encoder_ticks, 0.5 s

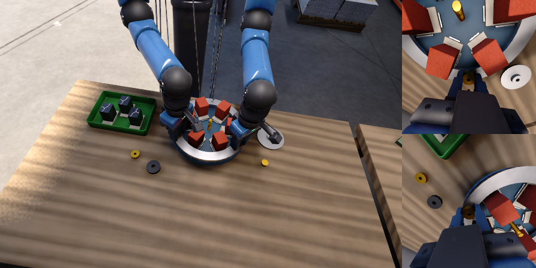R joints -23 9 88 0 -97 153, 458 -52 94, 0 0 -100, -77 64 0, 29. L joints -9 10 87 0 -97 -139, 495 149 95, 0 0 -100, -54 84 0, 29. Torso joints 823. Base. Camera 838 -37 673, -54 9 -83, 4 100 8
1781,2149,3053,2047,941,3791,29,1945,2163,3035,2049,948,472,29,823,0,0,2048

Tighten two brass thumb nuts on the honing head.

1783,2150,3051,2048,941,3795,40,1946,2165,3031,2046,944,466,40,823,0,0,2048
